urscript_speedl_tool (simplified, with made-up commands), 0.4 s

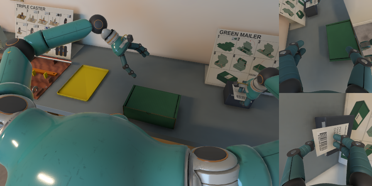R 502 611 640, 13 87 48, 23 -50 84, 40, tips 0 -29 145, 12 28 146, -12 28 147. L 10 474 695, 71 70 -10, -39 27 -88, 111, tips 0 65 146, 12 -64 146, -12 -63 147. Base. Camera 1551, 1 68 73, 100 -2 0

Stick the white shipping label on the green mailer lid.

right: speedl(in_tool([0.002, 0.002, -0.009, 0.00, 0.00, 0.00]), a=5)
right: rq_move(198)
right: set_thumb([0.000, 0.016, 0.000])
right: set_index([0.000, -0.013, -0.001])
right: set_middle([0.000, -0.013, -0.001])
left: speedl(in_tool([0.000, 0.000, 0.000, 0.00, 0.00, 0.00]), a=5)
left: rq_move(31)
left: set_thumb([0.000, 0.000, 0.000])
left: set_index([0.000, 0.000, 0.000])
left: set_middle([0.000, 0.000, 0.000])
set_base([0.000, 0.000, 0.000])
